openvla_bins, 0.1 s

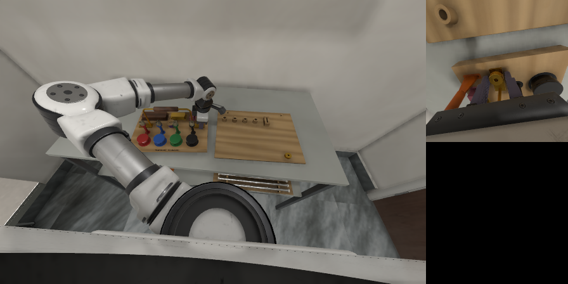R -59 -94 713, -14 45 88, 2 89 -45, 34. Base. Head 4 56. Camera 599, 0 -56 -83

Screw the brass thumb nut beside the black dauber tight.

128 128 128 134 110 94 80 128 128 128 128 128
